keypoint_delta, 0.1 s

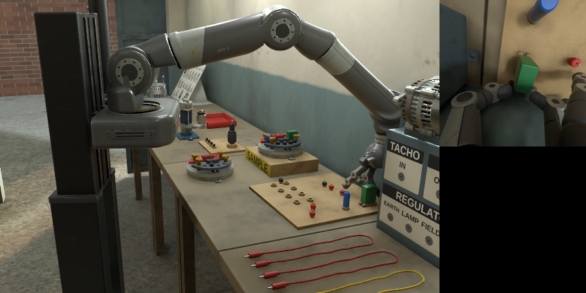R 489 520 1172, 6 100 2, -49 1 87, 0, tips 0 -13 157, 30 118 162, 0 6 160, -30 115 164. Base. Camera 1353, 0 29 96, 100 1 0

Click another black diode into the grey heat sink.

R500502500499501500499500500t500503499i500496503m500496498r500496503 B500500500
